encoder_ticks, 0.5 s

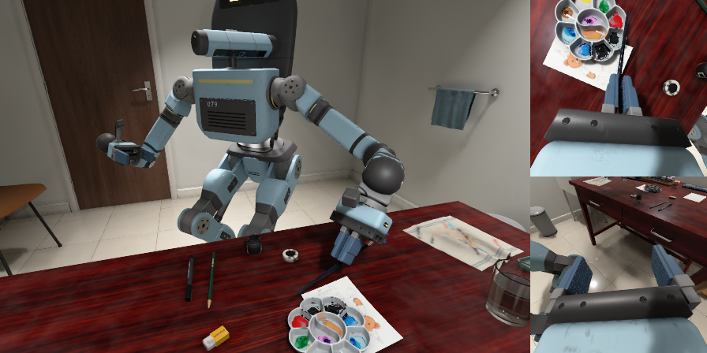R joints 22 30 -23 114 101 -64 117, 508 -117 874, 2 98 -19, 98 1 20, 94. L joints 29 58 -12 77 -104 70 -30, 663 650 827, 56 -24 -79, -40 -92 0, 6. Torso joints 155. Camera 1135 741 1163, -82 -45 -35, -48 88 -1
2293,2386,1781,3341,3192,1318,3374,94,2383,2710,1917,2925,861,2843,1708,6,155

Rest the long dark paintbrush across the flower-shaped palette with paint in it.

2293,2386,1781,3341,3193,1318,3373,94,2679,2563,1784,2584,794,2888,1533,0,155
